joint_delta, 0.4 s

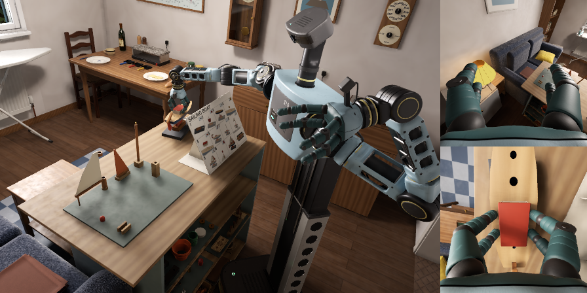R joints 41 68 -38 41 -113 82 1, 381 -699 142, -8 -11 -99, -83 56 0, 49, tips 19 -33 131, 19 32 131, -19 32 131, -19 -32 131. L joints 116 127 -51 134 -65 72 -79, 307 407 618, 94 -10 -33, -9 -100 2, 112, tips 19 66 131, 19 -66 131, -19 -66 131, -19 66 131. Torso joints 900. Base. Camera 620 893 924, -26 -80 -54, -96 25 8

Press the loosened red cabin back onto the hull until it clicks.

R498501500502501499501489t500505499i500495500m500495500r500506499 L500500500500500500500500 B500500500
